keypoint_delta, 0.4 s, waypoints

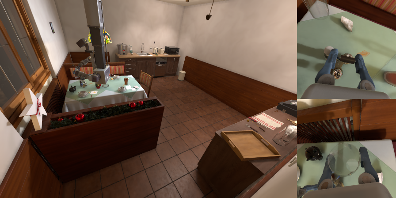R -1263 798 1935, -59 68 -45, -61 0 80, 58. L -1107 887 1893, -37 66 66, 87 0 49, 40. Base. Camera 1028, 5 54 84, 100 -9 0

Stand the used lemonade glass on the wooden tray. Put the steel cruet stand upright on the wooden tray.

R500500500495499509507499493 L501501501466500481534500520 B500500500
